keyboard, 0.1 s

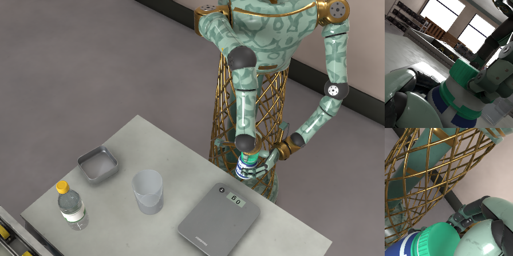R 171 1057 761, 1 100 1, 49 -1 87, 45, tips 13 10 105, 17 67 105, 4 67 105. L 159 1111 762, -99 9 7, 7 2 100, 50, tips 8 -10 104, 17 -72 105, 3 -73 106. Camera 1182, -1 78 63, 100 1 0

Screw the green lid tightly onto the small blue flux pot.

R> r4 x15 L> x15 thumb 1 0 -1
